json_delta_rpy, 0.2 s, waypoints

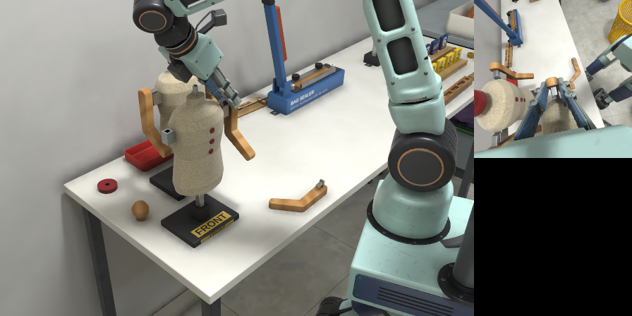R 429 -80 283, -23 -54 -81, -93 36 2, 26. Camera 28 842 799, 31 -77 -55, -92 -38 1

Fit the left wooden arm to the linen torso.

{"arm": {"position": {"x": 0.9, "y": 0.3, "z": -4.6}, "rotation": {"roll": 0.6, "pitch": 1.4, "yaw": 0.0}, "grip": 0.00}}
